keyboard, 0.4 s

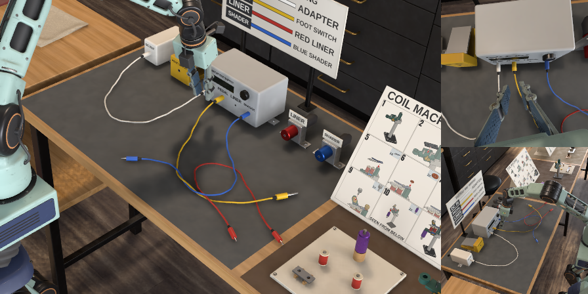R 2 1078 1602, 15 96 22, 83 0 -55, 26. Base. Camera 1175, 3 62 78, 100 -5 0

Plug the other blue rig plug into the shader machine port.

> a33 s36 q28
